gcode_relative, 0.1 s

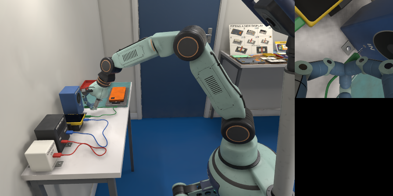R 604 -211 43, 51 -8 -86, 29 -92 25, 0, tips 0 -4 134, 7 4 132, -5 6 134. Base. Camera 352 607 516, -3 -88 -47, -100 4 -2

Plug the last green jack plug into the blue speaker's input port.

G91 G1 X1.4 Y-0.5 Z-0.1 A0.0 B0.0 C0.0 S2.6
